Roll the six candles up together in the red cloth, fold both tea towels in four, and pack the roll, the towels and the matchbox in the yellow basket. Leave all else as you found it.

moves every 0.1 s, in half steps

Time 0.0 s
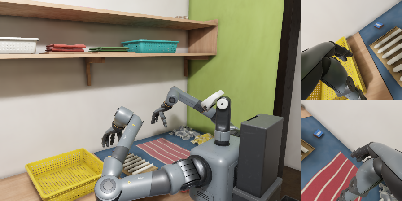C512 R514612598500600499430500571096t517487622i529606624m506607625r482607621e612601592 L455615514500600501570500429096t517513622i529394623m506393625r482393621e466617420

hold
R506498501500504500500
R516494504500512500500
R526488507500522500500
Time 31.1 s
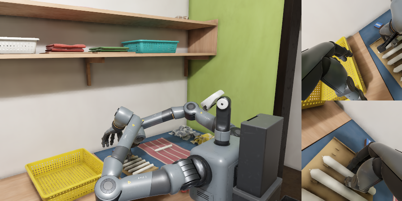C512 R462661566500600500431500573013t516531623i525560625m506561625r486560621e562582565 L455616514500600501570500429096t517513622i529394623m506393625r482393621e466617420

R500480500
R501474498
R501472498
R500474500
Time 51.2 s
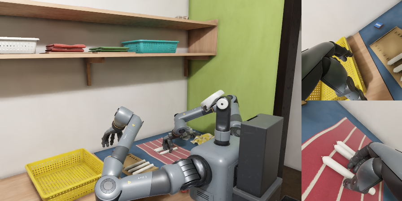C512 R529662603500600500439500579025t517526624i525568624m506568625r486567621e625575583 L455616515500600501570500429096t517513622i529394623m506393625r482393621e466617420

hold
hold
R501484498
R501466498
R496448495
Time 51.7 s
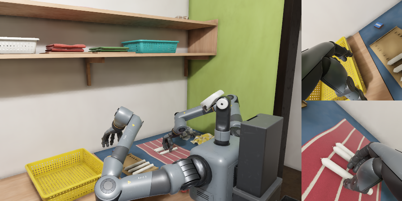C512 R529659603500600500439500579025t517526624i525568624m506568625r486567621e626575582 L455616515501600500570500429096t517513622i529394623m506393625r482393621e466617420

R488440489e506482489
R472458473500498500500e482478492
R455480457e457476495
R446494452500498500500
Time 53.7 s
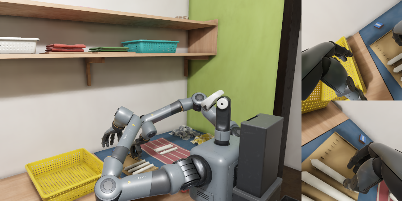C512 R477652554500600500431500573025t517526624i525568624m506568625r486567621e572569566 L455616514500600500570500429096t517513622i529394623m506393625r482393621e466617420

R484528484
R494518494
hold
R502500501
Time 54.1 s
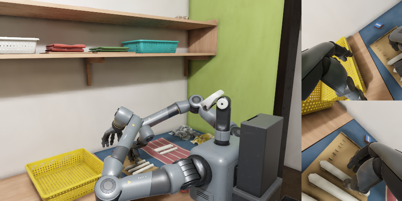C512 R475656552500600500431500573025t517526624i525568624m506568625r486567621e568571564 L455616515500600501570500429096t517513622i529394623m506393625r482393621e466617420

hold
hold
R500502500
R500504500
R502508501
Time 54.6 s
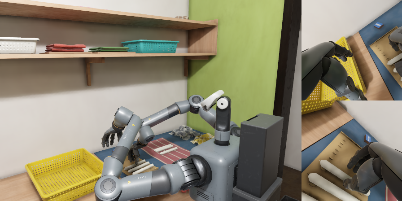C512 R475656552500600500431500573025t517526624i525568624m506568625r486567621e568571565 L455616514501600501570500429096t517513622i529394623m506393625r482393621e466617420

R502510501
R501510498
R501510498
R500510500
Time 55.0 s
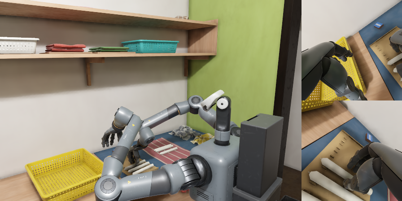C512 R475659552500600500431500573025t517526624i525568624m506568625r486567621e568572565 L455616514501600501570500429096t517513622i529394623m506393625r482393621e466617420

R500510500
R500510500
R500510500
R500508500
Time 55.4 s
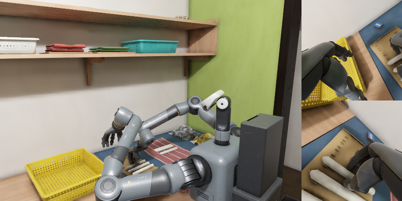C512 R475661552500600500431500573025t517526624i525568624m506568625r486567621e567573565 L455616515500600501570500429096t517513622i529394623m506393625r482393621e466617420

R500506500
hold
hold
Rt500506500i500496500m500495500r500495500
R503502499
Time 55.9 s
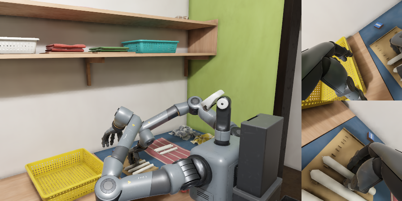C512 R475661552500600500431500573022t516527624i525566624m506566625r486565621e567573565 L455615514500600501570500429096t517513622i529394623m506393625r482393621e466617420

Rt500507499i500496500m500495500r500495500
Rt500507499i500496500m500495500r500495500
Rt500506499i500496500m500495500r500495500
Rt500501500i500496500m500500499r500499500
Rt501504499i500499500m500499499r500498499
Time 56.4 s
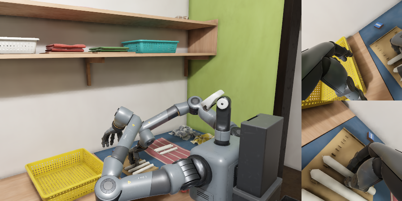C512 R475661552500600500431500573015t516530624i525562625m506562625r486561621e567573565 L455616514500600501570500429096t517513622i529394623m506393625r482393621e466617420

Rt501509498i500498499m500498499r500498499
Rt501513496i500496498m500496499
hold
R500502500i500495499m500496499
hold
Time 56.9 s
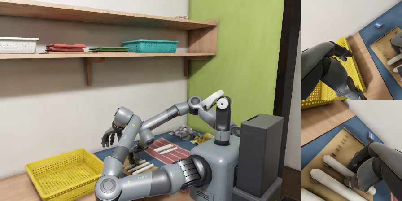C512 R475661552500600500431500572013t516532624i525562624m506562625r486561621e567573565 L455615514500600501570500429096t517513622i529394623m506393625r482393621e466617420

hold
R500496500
R500490500
R500480500
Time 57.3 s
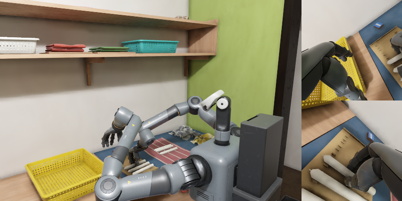C512 R475661552500600500431500572013t516532623i525562625m506562625r486560621e567573565 L455616515501600501570500429096t517513622i529394623m506393625r482393621e466617420

R500474500
R500472500
R500474500
R500478500
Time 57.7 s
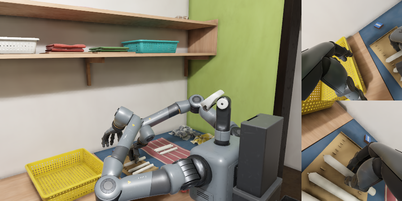C512 R475655552500600500431500573013t516532623i525562625m506562625r486560621e569571565 L455615515501600501570500429096t517513622i529394623m506393625r482393621e466617420

R500484500
R500492500
hold
hold
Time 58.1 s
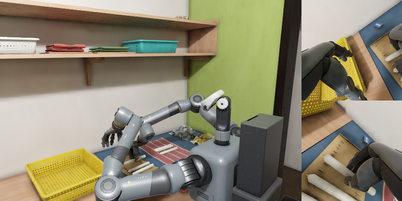C512 R475653552500600500431500573013t516532623i525562625m506562625r486560621e569570565 L455616515500600501570500429096t517513622i529394623m506393625r482393621e466617420

R514496508
R531492519499502502500
R548488533
R560488540500502500500e556478522
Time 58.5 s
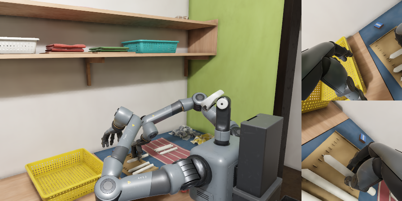C512 R480652555499600500432500573013t517532623i525562625m506562625r486560621e576568568 L455616514501600501570500429096t517513622i529394623m506393625r482393621e466617420

R565490543501504498500
R565494543
R564498545500504500500
R564502545500504500500
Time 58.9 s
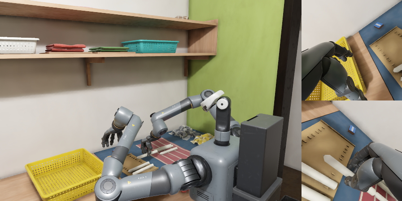C512 R496650566499600500434499575013t517532623i525562625m506562625r486560621e590565573 L455616514501600501570500429096t517513622i529394623m506393625r482393621e466617420

R564502545501504498500
R565502543499504497500e565496515
R565502543498504499500
R564500542500504500500
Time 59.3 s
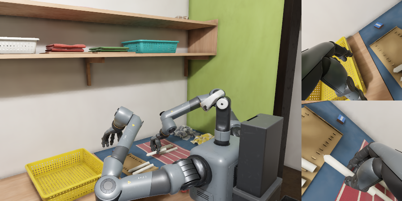C512 R508651574499600500436500577013t517532623i525562625m506562625r486560621e605565577 L455616515501600501570500429096t517513622i529394623m506393625r482393621e466617420

R564502545501504498500
R564502545501504498500
R565506543500504500500
R564510542
